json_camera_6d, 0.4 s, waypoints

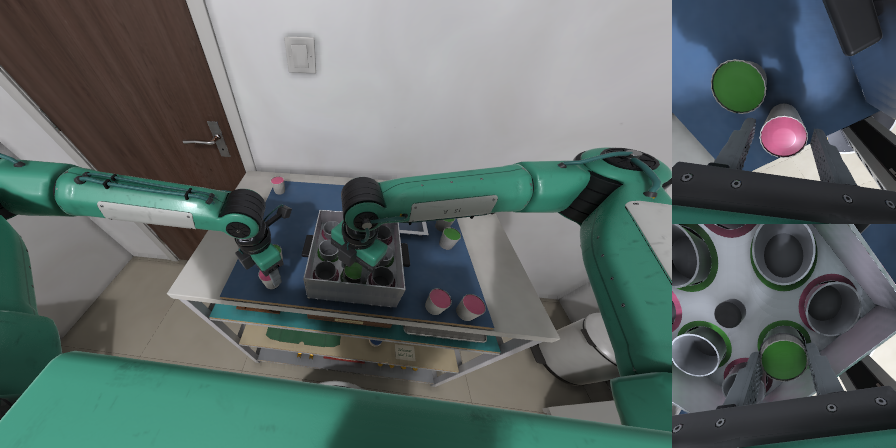R 45 108 532, 0 68 73, 75 49 -45, 47. L -170 121 568, 0 67 74, 69 54 -49, 61. Base. Camera 566, 0 -67 -74
{"right": {"position": [0.045, 0.108, 0.532], "rotation": [0.666, -0.546, 0.508, 0.746, 0.491, -0.451], "gripper": 0.047}, "left": {"position": [-0.170, 0.121, 0.568], "rotation": [0.725, -0.512, 0.460, 0.689, 0.537, -0.488], "gripper": 0.061}, "base": [0.000, 0.000, 0.000]}

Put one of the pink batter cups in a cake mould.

{"right": {"position": [0.044, 0.106, 0.531], "rotation": [0.666, -0.546, 0.508, 0.746, 0.491, -0.451], "gripper": 0.062}, "left": {"position": [-0.171, 0.120, 0.566], "rotation": [0.725, -0.512, 0.460, 0.688, 0.537, -0.488], "gripper": 0.044}, "base": [0.000, 0.000, 0.000]}
